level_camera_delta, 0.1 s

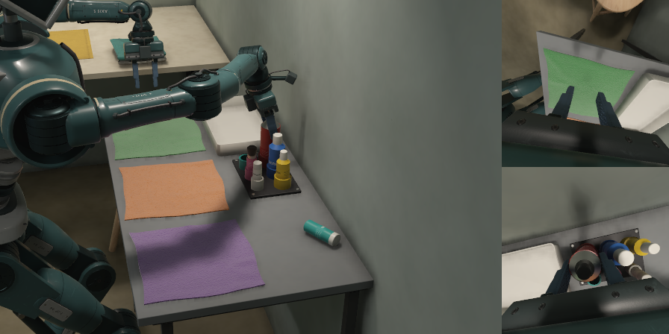R 67 835 1630, 25 97 6, 25 -1 -97, 51. L -293 826 1896, 6 97 -25, 97 1 26, 42. Base. Camera 947, 1 50 86, 100 -2 0

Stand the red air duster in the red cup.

R500500500500500500514 L500500500 B500500500
